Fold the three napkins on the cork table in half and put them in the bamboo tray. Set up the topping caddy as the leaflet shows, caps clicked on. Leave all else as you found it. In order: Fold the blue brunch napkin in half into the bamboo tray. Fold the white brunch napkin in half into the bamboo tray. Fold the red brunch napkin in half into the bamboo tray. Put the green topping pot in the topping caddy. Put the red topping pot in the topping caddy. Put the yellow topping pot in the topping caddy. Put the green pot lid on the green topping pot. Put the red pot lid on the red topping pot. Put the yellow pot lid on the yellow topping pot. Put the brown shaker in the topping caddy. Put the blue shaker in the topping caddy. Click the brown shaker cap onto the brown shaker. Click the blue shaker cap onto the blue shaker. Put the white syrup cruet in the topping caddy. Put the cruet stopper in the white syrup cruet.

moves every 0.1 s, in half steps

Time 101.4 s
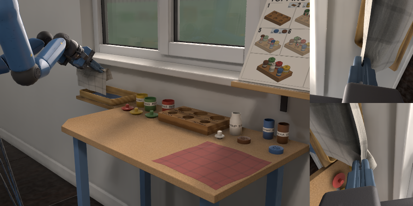C515 R438573678567563539547423544002e382556581 L405573713556565552453576456002e314561636

R544506544512500487500 L542504543512500487500
R542510537511500488500 L541508539511500488500
R539512532510500490500 L539512534511500488500
R536514529508502491500 L536512532508500491500
R533514529507502493500 L533514529507498493500
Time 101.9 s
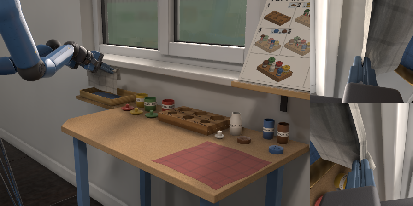C515 R449576691574550545537414535002e386553587 L417576725563551558462586465002e319560641

R532514527 L532512527
R532512525503500497500 L529510525503500497500
R530510523 L527508523
R526510522 L526508522501500499500
R525508521500502497500 L525508521501500499500
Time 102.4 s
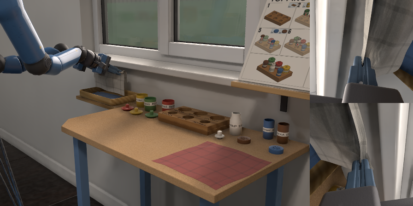C515 R457579698575547547535412533002e390549595 L425579733564548560465588467002e326557647

R524508518 L523508519501500499500
R523506516 L522506518
R520504514500500500500 L520504516
R516504510 L516502512
R511504505 L510500507
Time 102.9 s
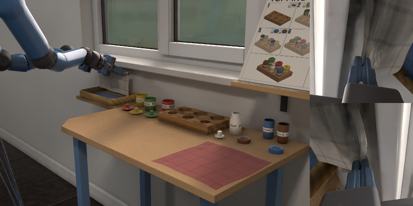C515 R463581703575546547534412533002e393544600 L430581738565547560466588468002e331554651

hold
hold
L501500499
hold
hold
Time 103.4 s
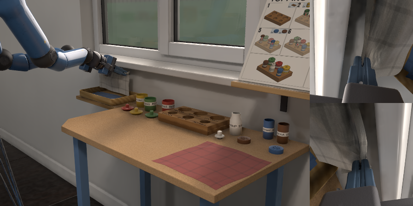C515 R463581704575546547534412533002e393544601 L431581738565547560466588468002e332554652

hold
hold
hold
hold
hold
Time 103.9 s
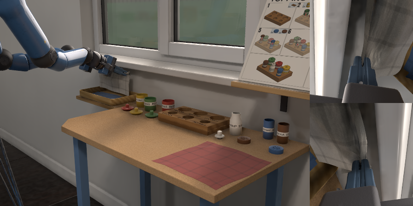C515 R463581704575546547534412533002e393544601 L431581738565547560466588468002e332554652

hold
hold
hold
hold
hold
